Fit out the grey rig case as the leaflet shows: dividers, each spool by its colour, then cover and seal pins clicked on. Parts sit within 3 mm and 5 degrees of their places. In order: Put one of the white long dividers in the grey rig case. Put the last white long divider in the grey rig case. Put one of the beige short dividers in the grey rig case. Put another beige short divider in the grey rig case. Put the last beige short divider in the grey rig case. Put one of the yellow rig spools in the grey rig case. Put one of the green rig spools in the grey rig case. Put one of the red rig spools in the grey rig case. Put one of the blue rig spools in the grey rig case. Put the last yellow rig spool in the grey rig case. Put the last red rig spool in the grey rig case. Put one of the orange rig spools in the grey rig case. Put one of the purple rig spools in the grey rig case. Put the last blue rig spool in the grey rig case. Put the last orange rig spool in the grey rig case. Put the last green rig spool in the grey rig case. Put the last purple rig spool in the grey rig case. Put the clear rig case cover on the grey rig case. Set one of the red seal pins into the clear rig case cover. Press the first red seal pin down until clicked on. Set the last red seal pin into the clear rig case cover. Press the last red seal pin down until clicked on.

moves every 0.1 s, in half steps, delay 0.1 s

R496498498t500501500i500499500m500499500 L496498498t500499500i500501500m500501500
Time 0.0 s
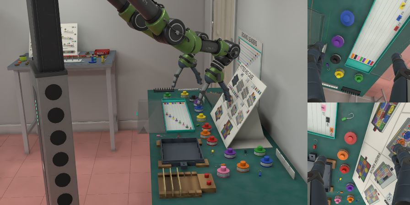C519 R567645680500600500593500536126t500425646i512574647m488574647e515560641 L543645754500600500407500464126t500575645i512426647m488426647e483559731

R468522494504490504500t500509500i500491500m500491500 L485506532504486496500t500491500i500509500m500509500
R424558490506474510500t500512500i500488500m500488500 L467520583512462492500t500488500i500512500m500512500
R372592488515452516500t500511500i500489500m500489500 L440534638521436487500t500489500i500511500m500511500
R333608493521430521500t500510499i500490499m500490499 L415542679528416483500t500489500i500511500m500511500
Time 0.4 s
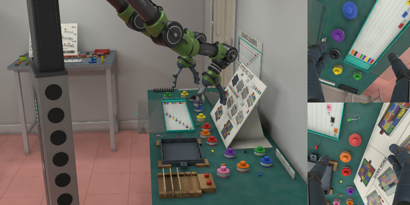C519 R561650679497600502590502543112t500435646i512564647m488564647e513562640 L541647761502600503411503454113t500566646i512436647m488436647e482560733

R331594511530410519500t500511500i500489500m500489500 L393544696529404482500t500489500i500511500m500511500
R352562538536396511500t500511500i500489500m500489500 L376540698532398482500t500489500i500511500m500511500
R400510577541388498500t500512500i500488500m500488500 L361534690531394483500t500489500i500511500m500511500
R452460617545386487500t500511500i500489500m500489500 L347528680531392486500t500489500i500511500m500511500
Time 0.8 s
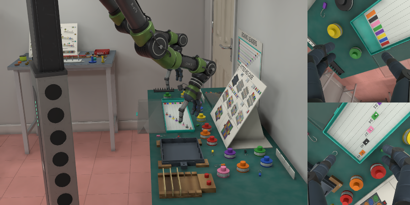C519 R536664682484598513560499580088t500447646i512552647m488552647e498573636 L525654792504598521446520418088t500553646i512448647m488448647e470565743

R495410648544390477500t500511500i500489500m500489500 L334522668531388486500t500489500i500511500m500511500
R522376670542400469500t500511500i500488500m500488500 L320518656529386488500t500489500i500512500m500512500
R535352675538412464500t500512500i500488500m500488500 L307514641529382488500t500489500i500512500m500512500
R537336675535424461500t500512500i500488500m500488500 L297508626528380486500t500488500i500512500m500512500
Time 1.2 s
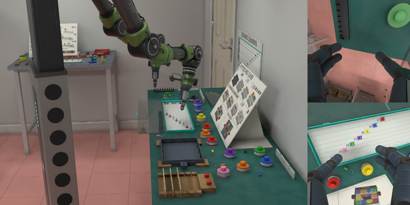C519 R535651706484595527503474596061t500460646i512538647m488538647e491574641 L498658820493593536504536407062t500540646i512461647m488461647e455569750

R533336658531436462500t500512500i500488500m500488500 L289504609526378487500t500488500i500512500m500512500
R527346636526448466500t500513500i500488500m500488500 L285500592525378486500t500487500i500513500m500513500
R518382599520462474500t500513500i500487500m500487500 L283498574524378484500t500487500i500513500m500513500
R511428557i500491500m500491500 L284496558524378484500t500488500i500513500m500513500
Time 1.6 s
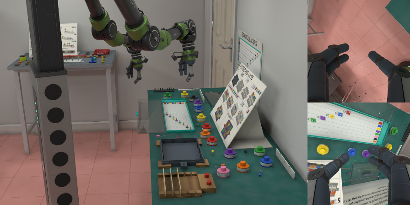C519 R540626731492592538464462585033t500475646i512525647m488525647e492568651 L465660838475589537562545435034t500526646i512475647m488475647e440573752

Rt500509497i500492498m500492498 L296494541522384483500t500490497i500507498m500507498
Rt500504500i500496500m500496500 L316492527521394484500t500496499i500504499m500504499
R500496497501500499500t500509497i500493498m500493498 L362492516516420485500t500492497i500506498m500506498
Rt500517493i500487495m500487495 L417494506510452491500t500485494i500512496m500512496
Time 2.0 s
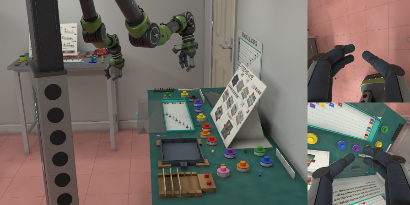C519 R541620737493591540457461581015t500484645i512516646m488516646e492566655 L433659845462589527590542490014t500515644i512484646m488484646e428576750

Rt500503499i500497499m500497499 Lt500498500i500502500m500502500
Rt500494503i500503502m500503502 Lt500494498i500506498m500506498
Lt500510504i500494503m500494503
Ri500504502m500504502 Lt500507503
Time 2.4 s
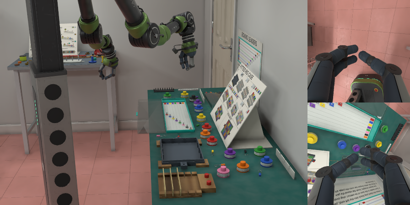C519 R542620737493591541457461581007t500488644i512512646m488512646e492566654 L426659845461589524592539505000t500508642i512491644m488491644e425577748

R497498497
hold
R496496496 L497496497
R495496494 L498494494
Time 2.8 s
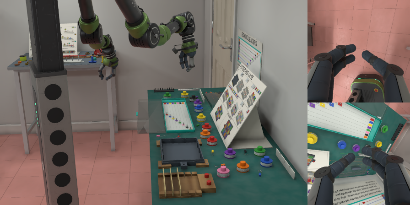C519 R541620737493591541457461581013t500484646i512514647m488514647e492566654 L426659845461589524592539505012t500515645i512486647m488486647e425577748

hold
hold
hold
hold
B501497499
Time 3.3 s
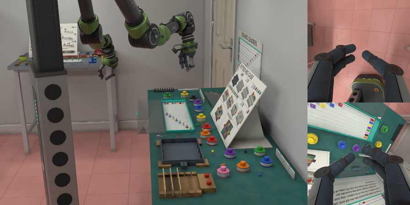C519 R541619736493591541457461581013t500484646i512514647m488514647e492566654 L425658845461589524592539505012t500515645i512486647m488486647e424577748

B502489497
B505475495
L502494493501500501500 B508462492
B511450489
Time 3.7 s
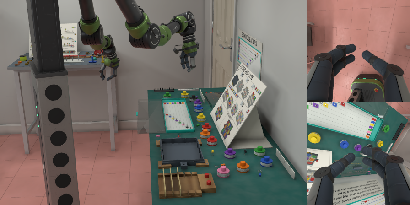C519 R543620733494591540457461582013t500484646i512514647m488514647e494566649 L429659842462589524592539504012t500515645i512486647m488486647e428577743

B512442487
B513437486
B512438486
L494500502 B512441487
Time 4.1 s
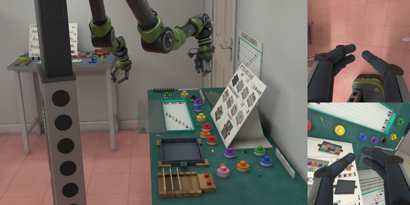C519 R560620706495591541461460583013t500484646i512514647m488514647e507567627 L449658820462589526592540501012t500515645i512486647m488486647e444578723

B510448488
B509457490
B506469493
B504483496
